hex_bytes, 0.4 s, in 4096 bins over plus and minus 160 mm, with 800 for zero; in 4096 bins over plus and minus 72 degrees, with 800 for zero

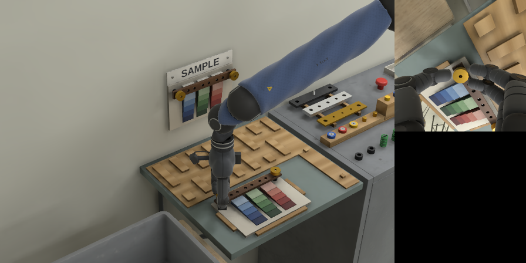R 62 1188 1374, 0 100 0, -1 0 100, 31, tips 0 -27 159, 15 26 160, -15 26 160. Base. Camera 1225, 0 57 82, 100 0 0

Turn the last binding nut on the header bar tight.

7F88048007F77FA3B8DB480080D7F58007AA8018007B2802800800800
